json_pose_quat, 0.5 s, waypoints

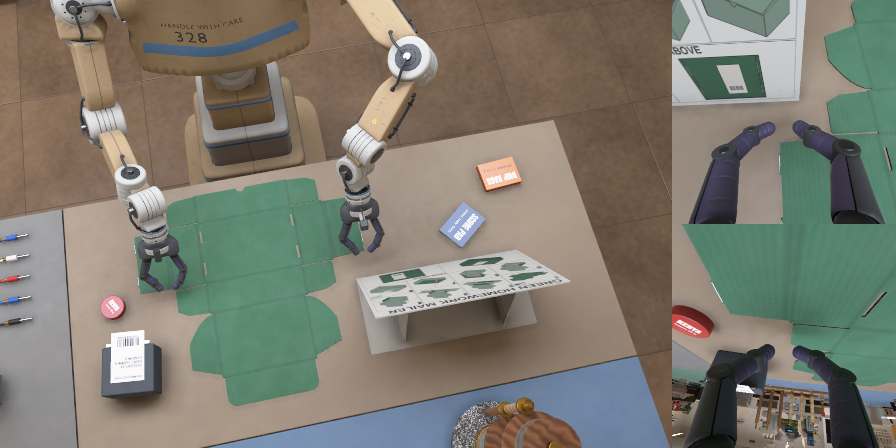R 581 -236 52, 58 -6 -81, 0 100 -8, 20, tips 0 -19 146, 0 18 146. L 580 250 66, 59 0 -81, 0 -100 0, 19, tips 0 18 146, 0 -18 146. Base. Camera 1007 87 1545, -32 7 -94, 18 98 1
{"right": {"position": [0.581, -0.236, 0.052], "rotation": [0.304, -0.014, 0.952, -0.038], "gripper": 0.020, "thumb": [0.000, -0.019, 0.146], "index": [0.000, 0.018, 0.146]}, "left": {"position": [0.580, 0.250, 0.066], "rotation": [0.001, -0.951, -0.001, -0.308], "gripper": 0.019, "thumb": [0.000, 0.018, 0.146], "index": [0.000, -0.018, 0.146]}, "base": [0.000, 0.000, 0.000]}

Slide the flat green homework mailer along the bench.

{"right": {"thumb": [0.000, -0.020, 0.146]}, "left": {"gripper": 0.020}, "base": [0.004, -0.042, 0.007]}
